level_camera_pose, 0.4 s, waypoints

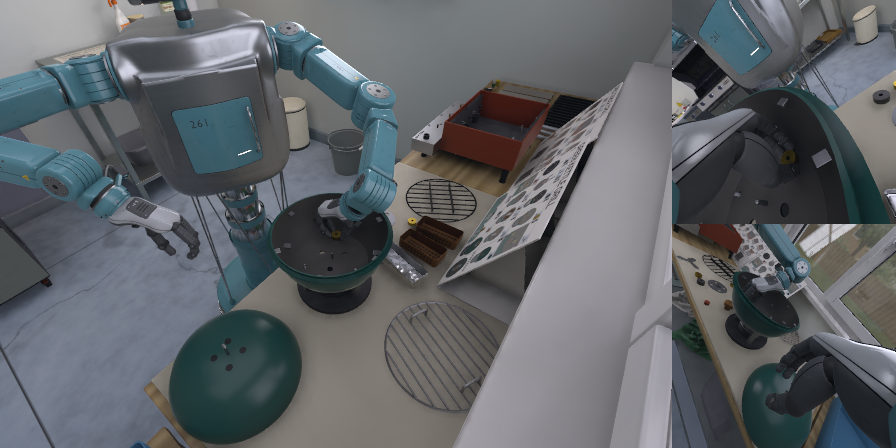R -339 490 461, 10 100 -2, 98 -10 -20, 33, tips 15 23 124, 23 71 125, 7 71 125. L -28 592 595, 1 100 6, 85 2 -52, 17, tips 16 -31 124, 24 -63 125, 6 -63 125. Base. Camera 1492, -4 68 73, 100 5 0
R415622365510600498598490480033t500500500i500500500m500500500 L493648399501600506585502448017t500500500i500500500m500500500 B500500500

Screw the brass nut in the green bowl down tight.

R415622365510599498598490480033 L493648399501600506585502447002t499495498i499504499m500503499
